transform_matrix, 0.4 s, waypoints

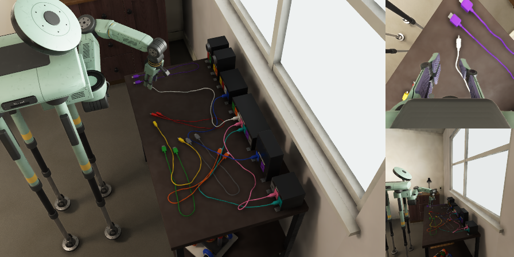R 509 137 80, -16 20 -97, 79 61 0, 43. Base. Camera 265 -1328 1483, 19 61 -77, 95 -32 -3
matrix: -0.588 0.793 -0.158 0.509 0.766 0.609 0.203 0.137 0.258 -0.002 -0.966 0.080; gripper: 0.043
base: 0.000 0.000 0.000

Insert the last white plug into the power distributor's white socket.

matrix: -0.588 0.793 -0.159 0.509 0.766 0.609 0.205 0.137 0.259 -0.001 -0.966 0.081
base: 0.002 0.037 -0.001
